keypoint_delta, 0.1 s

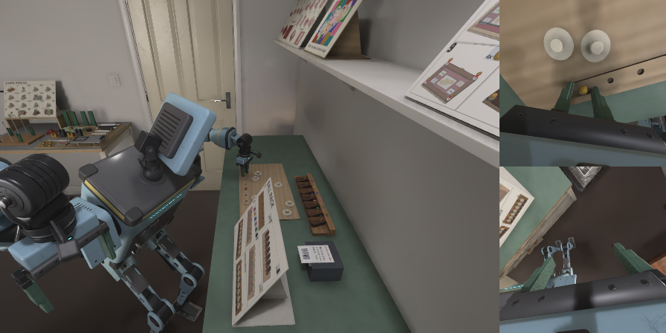R -318 408 292, 0 100 0, -47 0 -88, 110. L -32 765 1231, -1 100 2, -49 2 -87, 34. Base. Camera 793, 0 51 86, 100 0 0

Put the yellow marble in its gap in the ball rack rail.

L500500500500500500500500500 B500500500
